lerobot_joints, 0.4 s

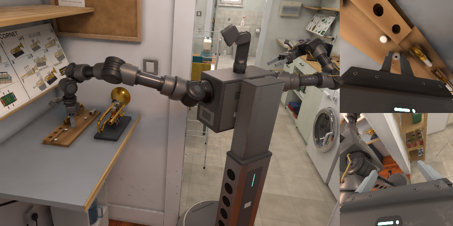R joints 88 124 -42 125 -61 77 -92, 196 -428 301, 32 81 -49, 87 -46 -18, 110. L joints -48 119 10 53 -67 40 -21, 405 766 35, 0 0 -100, 99 -14 0, 23. Torso joints 714. Base. Camera -888 944 699, 78 -46 -43, -49 -87 5
{"right_j1.pos": 87.6, "right_j2.pos": 123.8, "right_j3.pos": -41.9, "right_j4.pos": 124.7, "right_j5.pos": -60.8, "right_j6.pos": 77.1, "right_j7.pos": -92.2, "right_grip.pos": 100, "left_j1.pos": -47.5, "left_j2.pos": 119.0, "left_j3.pos": 9.6, "left_j4.pos": 53.0, "left_j5.pos": -66.6, "left_j6.pos": 40.0, "left_j7.pos": -21.4, "left_grip.pos": 21, "t1.pos": 714.5, "forward.pos": 0.0, "left.pos": 0.0, "turn_left.pos": 0.0}

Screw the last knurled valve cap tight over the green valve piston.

{"right_j1.pos": 87.5, "right_j2.pos": 123.8, "right_j3.pos": -41.7, "right_j4.pos": 124.6, "right_j5.pos": -60.8, "right_j6.pos": 77.2, "right_j7.pos": -92.3, "right_grip.pos": 100, "left_j1.pos": -24.8, "left_j2.pos": 121.5, "left_j3.pos": -2.1, "left_j4.pos": 71.5, "left_j5.pos": -70.1, "left_j6.pos": 36.5, "left_j7.pos": -36.1, "left_grip.pos": 0, "t1.pos": 713.9, "forward.pos": -0.1, "left.pos": 0.0, "turn_left.pos": 0.0}
